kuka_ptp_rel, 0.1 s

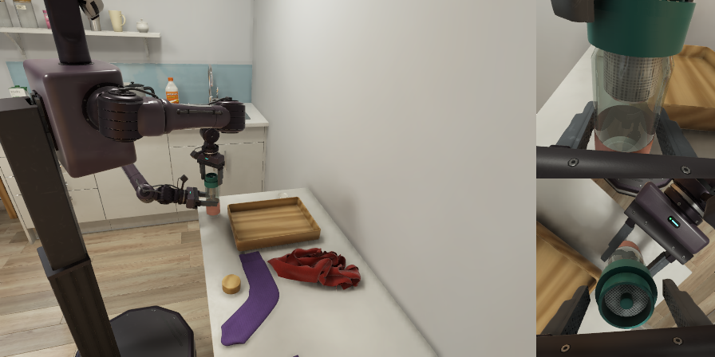R joints 82 6 -102 78 -76 -5 144, 463 25 183, 0 0 -100, -30 95 0, 80. L joints 25 30 -99 79 53 -10 -132, 468 24 76, 86 -44 -24, -46 -89 0, 61. Torso joints 886. Base. Camera -145 -933 794, 62 63 -47, 73 -69 5

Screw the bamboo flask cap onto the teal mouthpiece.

R: PTP_REL {A1 2.47, A2 0.66, A3 -1.21, A4 2.50, A5 0.46, A6 1.98, A7 0.36}
L: PTP_REL {A1 -0.01, A2 -0.04, A3 0.00, A4 -0.06, A5 0.01, A6 0.02, A7 0.01}
L: GRIP(50.5)
